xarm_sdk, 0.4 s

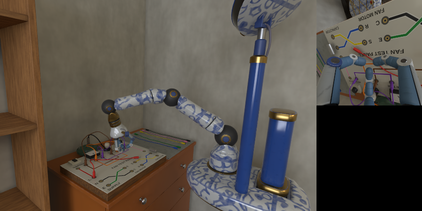R 515 257 1022, -14 -30 -94, 67 67 -32, 18, tips 0 -17 133, 15 9 133, -15 8 132. Base. Camera -158 940 1439, 55 -81 -18, -82 -57 4
arm.set_servo_cartesian([514.9, 256.6, 1021.7, -161.3, 6.3, 136.8])
arm.set_gripper_position(109)
arm.move_thumb(0.0, -16.8, 132.8)
arm.move_index(14.9, 8.9, 132.7)
arm.move_middle(-14.9, 8.4, 132.2)
base.move(0.0, 0.0, 0.0)

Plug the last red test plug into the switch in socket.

arm.set_servo_cartesian([520.3, 207.6, 985.8, -152.8, 0.7, 142.0])
arm.set_gripper_position(111)
arm.move_thumb(0.0, -16.4, 132.8)
arm.move_index(15.5, 8.9, 132.9)
arm.move_middle(-15.8, 8.8, 132.8)
base.move(0.1, -0.1, 0.0)
